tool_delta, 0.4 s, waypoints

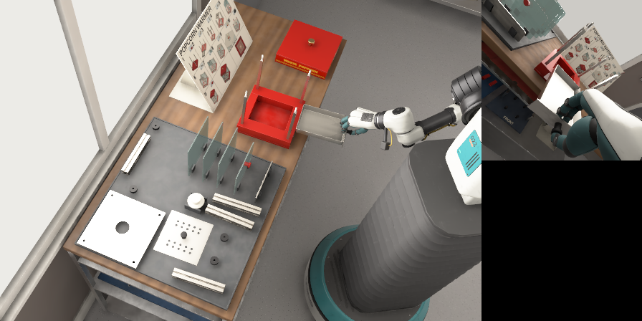R 520 1493 1041, -11 96 24, -94 -18 30, 16, tips 15 31 124, 25 62 125, 6 62 125, -10 43 56, -22 42 51. Base. Camera 1583, 7 86 51, 100 -8 0

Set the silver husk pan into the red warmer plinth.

R508471534500501500485t504530488i496485494m499483491r500500500l501499501 B500500500
